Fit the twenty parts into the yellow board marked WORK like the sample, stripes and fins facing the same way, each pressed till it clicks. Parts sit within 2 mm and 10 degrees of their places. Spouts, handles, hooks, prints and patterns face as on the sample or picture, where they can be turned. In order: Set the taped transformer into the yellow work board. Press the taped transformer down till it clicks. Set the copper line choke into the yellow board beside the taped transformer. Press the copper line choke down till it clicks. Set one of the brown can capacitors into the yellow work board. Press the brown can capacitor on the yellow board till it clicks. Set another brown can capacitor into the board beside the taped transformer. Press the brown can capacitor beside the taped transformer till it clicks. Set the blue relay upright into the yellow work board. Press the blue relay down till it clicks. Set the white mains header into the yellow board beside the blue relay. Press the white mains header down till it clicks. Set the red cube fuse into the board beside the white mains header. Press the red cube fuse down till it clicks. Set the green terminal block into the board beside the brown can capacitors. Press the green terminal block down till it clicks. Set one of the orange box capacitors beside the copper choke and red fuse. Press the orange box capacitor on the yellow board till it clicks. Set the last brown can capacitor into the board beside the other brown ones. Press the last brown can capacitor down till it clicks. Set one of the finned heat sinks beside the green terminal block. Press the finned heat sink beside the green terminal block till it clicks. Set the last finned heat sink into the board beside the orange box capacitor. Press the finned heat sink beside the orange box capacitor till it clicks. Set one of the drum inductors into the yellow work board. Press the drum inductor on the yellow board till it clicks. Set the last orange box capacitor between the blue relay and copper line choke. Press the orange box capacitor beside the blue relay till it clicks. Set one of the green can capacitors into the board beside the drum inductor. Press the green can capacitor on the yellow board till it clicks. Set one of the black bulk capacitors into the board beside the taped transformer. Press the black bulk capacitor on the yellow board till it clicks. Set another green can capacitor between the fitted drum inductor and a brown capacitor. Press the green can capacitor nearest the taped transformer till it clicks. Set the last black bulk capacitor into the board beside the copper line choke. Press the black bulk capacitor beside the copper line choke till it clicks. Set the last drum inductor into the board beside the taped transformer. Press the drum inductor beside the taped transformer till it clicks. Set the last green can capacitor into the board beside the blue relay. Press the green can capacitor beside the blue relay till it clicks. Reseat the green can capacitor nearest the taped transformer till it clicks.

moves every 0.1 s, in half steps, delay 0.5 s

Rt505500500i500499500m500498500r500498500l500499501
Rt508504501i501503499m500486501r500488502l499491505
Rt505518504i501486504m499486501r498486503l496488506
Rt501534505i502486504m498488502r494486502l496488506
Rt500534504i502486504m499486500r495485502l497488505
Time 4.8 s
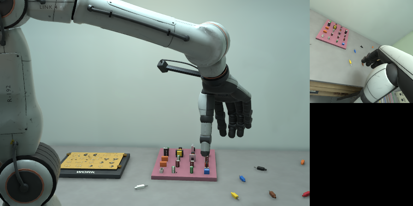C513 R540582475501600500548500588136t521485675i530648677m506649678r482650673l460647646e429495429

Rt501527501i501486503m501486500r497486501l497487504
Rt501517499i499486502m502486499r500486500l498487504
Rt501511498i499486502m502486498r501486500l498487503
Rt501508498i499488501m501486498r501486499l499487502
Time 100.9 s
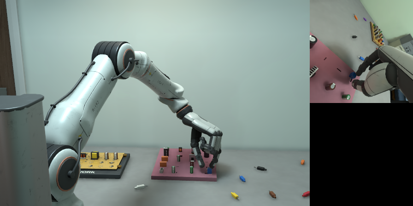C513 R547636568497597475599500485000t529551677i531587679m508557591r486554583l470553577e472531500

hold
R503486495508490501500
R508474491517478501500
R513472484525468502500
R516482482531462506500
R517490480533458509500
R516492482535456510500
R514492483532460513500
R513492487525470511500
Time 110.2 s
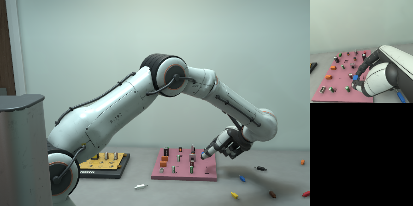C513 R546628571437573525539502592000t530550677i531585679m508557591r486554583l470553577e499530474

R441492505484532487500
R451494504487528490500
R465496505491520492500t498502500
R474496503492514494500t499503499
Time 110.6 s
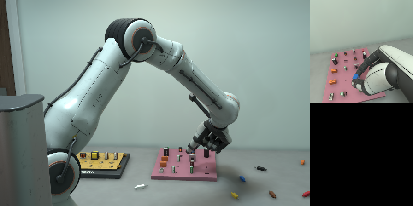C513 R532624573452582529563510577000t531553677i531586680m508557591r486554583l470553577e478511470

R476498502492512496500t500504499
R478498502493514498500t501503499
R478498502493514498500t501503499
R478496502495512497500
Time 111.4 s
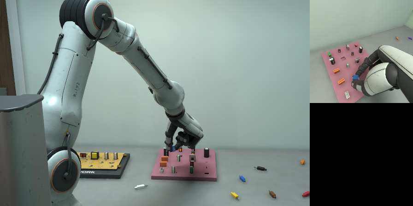C513 R517622575471591530586511550000t531550677i531585679m508557591r486554583l470553577e460502466

R467496504489522496500
R457494508486528496500
R444494511481538495500
R431494514476546496500
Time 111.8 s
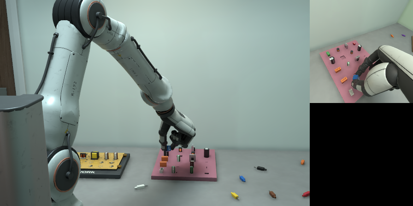C513 R512622575476593528591511540000t531550677i531585679m508557591r486554583l470553577e457502466

R423494515473548499500
R422496513473550502500
R421496511473550505500
R420496510474550509500
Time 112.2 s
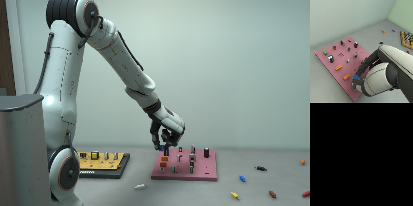C513 R504621577483596524597512520000t531550677i531585679m508557591r486554583l470553577e452502470

R418498508473552515500
R417498507473554517500
R420498504474554519500
R419498503477554522500
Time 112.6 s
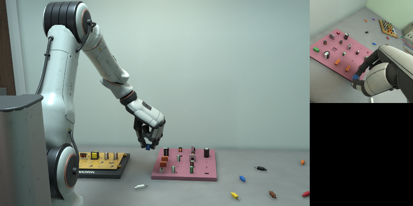C513 R489620579491599511598511481000t531550677i531585679m508557591r486554583l470553577e446509484

R422500500481554524500
R422498497482556525500
R423500499485554528500
R424502503487554532500
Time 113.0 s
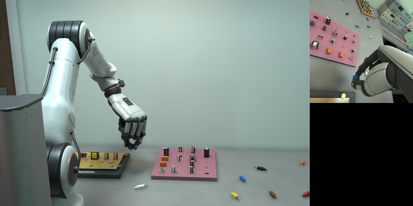C513 R471619580485599497581511442000t531550677i531585679m508557591r486554583l470553577e444523500

R427506506486552530500
R425508510483552530500
R428516514483546530500
R433524517488542529500
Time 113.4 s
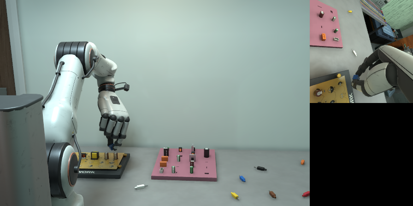C513 R453618580469595494548511413000t531550677i531585679m508557591r486554583l470553577e445535510

R444532521492534525500
R462534524497524521500
R478532521499514514500
R492524512502506509500
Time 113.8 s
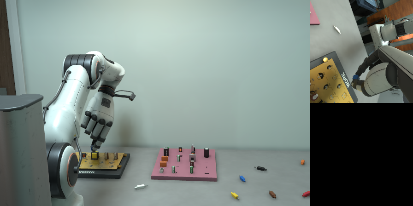C513 R436620583451587500510505401000t531550677i531585679m508557591r486554583l470553577e449545515

R498514504
R500502500503502503500
hold
hold
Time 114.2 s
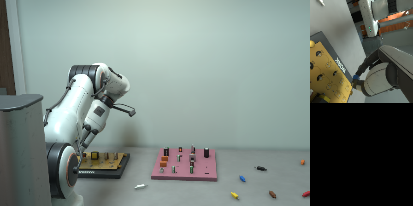C513 R425627588439579506488498401000t531550677i531585679m508557591r486554583l470553577e450553518

hold
hold
hold
R503500497
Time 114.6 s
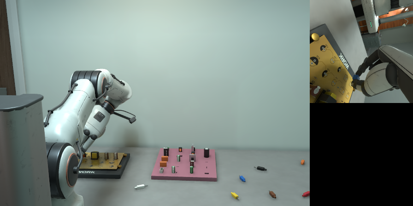C513 R424630589438578507486498401000t531550677i531585679m508557591r486554583l470553577e451553518

hold
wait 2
R502506496501498504500
R503514497502498509500
R503520497
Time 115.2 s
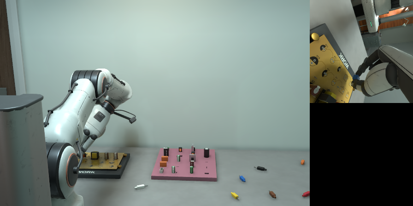C513 R424630589437578508486498401000t531550677i531585679m508557591r486554583l470553577e451553518

R500520497
R500518497
R500516497
R502508499
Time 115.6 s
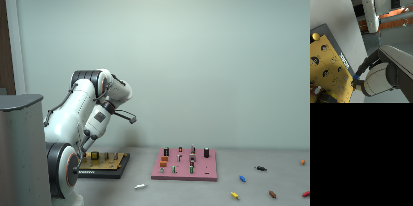C513 R424631589436576507487498401000t531550677i531585679m508557591r486554583l470553577e452555519

hold
hold
hold
R500498497495498497500
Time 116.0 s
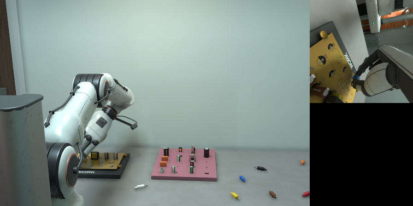C513 R424636589434575507487498401000t531550677i531585679m508557591r486554583l470553577e452557519

R500498500491498492500
R498500501
R499502498497500497500
hold
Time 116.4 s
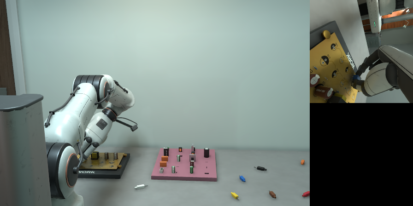C513 R425636589434575508487499401000t531550677i531585679m508557591r486554583l470553577e452557519

R500502497
R500500497501500502500
hold
hold
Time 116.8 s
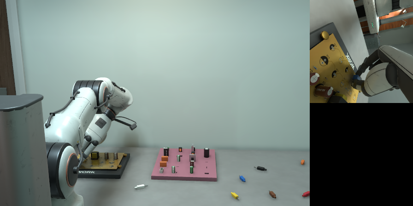C513 R425637589437578503488494401000t531550677i531585679m508557591r486554583l470553577e451562521

hold
R500498497
R500494497
R500494497500494500500
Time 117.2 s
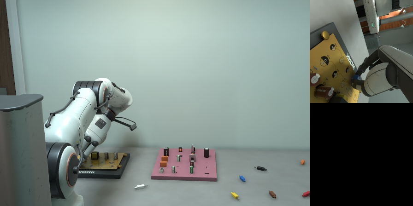C513 R425637589437578504488495401000t531550677i531585679m508557591r486554583l470553577e451562521

R499496498500490500500
R497502500
R499502498
R500502497
R502502499
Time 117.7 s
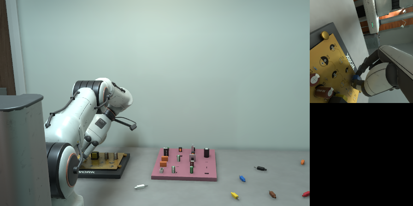C513 R425636589437578502489495401000t531550677i531585679m508557591r486554583l470553577e451562521

hold
hold
Rt498500500
Rt499500500
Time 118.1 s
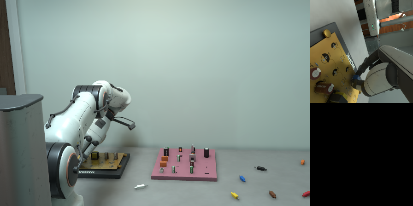C513 R424637589437578501492494400000t531550677i531585679m508557591r486554583l470553577e450565522

Rt501501500
Rt501503500
R500500497t501504500
R500500497498498501500t501505499
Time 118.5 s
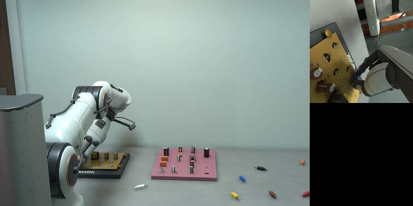C513 R424637589437578501492494400000t530551677i531585679m508557591r486554583l470553577e450566522

hold
R499502496500500500500t501502499
Rt501500500
Rt501499500
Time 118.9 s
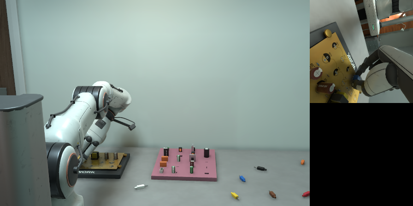C513 R424637589437578501492495400000t530550678i531585679m508557591r486554583l470553577e450566522

R500500497
Rt500498500
R500496497
R499494496
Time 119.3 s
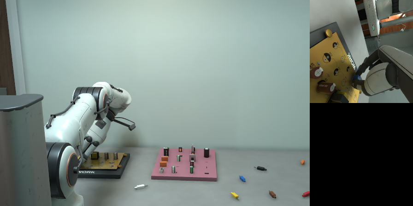C513 R424637589437578500492494400000t530551677i531585679m508557591r486554583l470553577e450566522

R497494497500502500500t501502499
R497496497500504497500t501504499
R500500497t502507499
R500500497t502508499i500498500
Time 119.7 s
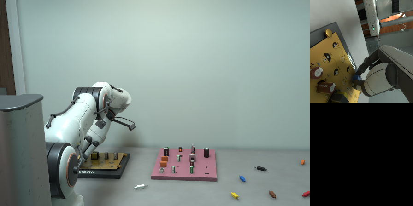C513 R424637589437578500492494400001t529549678i531584679m508557591r486554583l470553577e450567522

R502502496t502508498
R500502497t501506499
hold
Rt499499500
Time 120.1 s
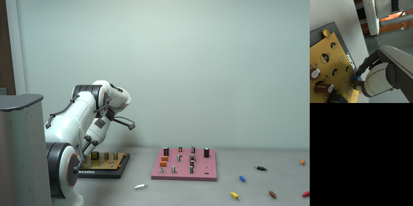C513 R424637589438578501491494401000t530550677i531584679m508557591r486554583l470553577e450565522

Rt502499500
hold
hold
R500502497t503501500
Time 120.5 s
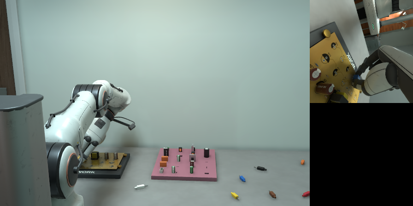C513 R424637589438578502491495401000t530552677i531585680m508557591r486554583l470553577e450565522

R500504497
hold
hold
R499498496
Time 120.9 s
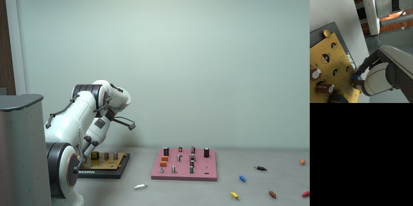C513 R424637589438578502491495401000t530551677i531585680m508557591r486554583l470553577e450565522

R499494496
Rt503501500i500498500
Rt502502499
Rt501502499
R500498497
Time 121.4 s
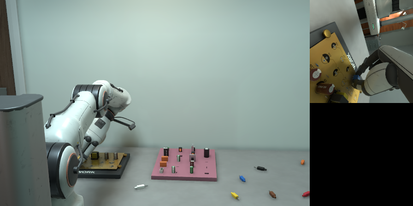C513 R424637589438578502491495401000t530551678i531585680m508557591r486554583l470553577e450564522

hold
R500498497500500503500
R502498496502496509500t500501500i500499500
R502500493504492515500
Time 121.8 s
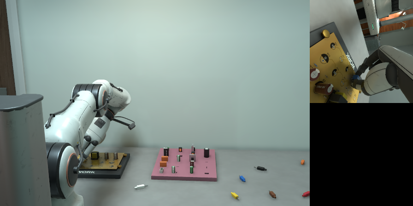C513 R424637589438578501491494401000t533550678i531585680m508557591r486554583l470553577e450564521

R500502494503494510500
hold
R499502496
Rt499501500
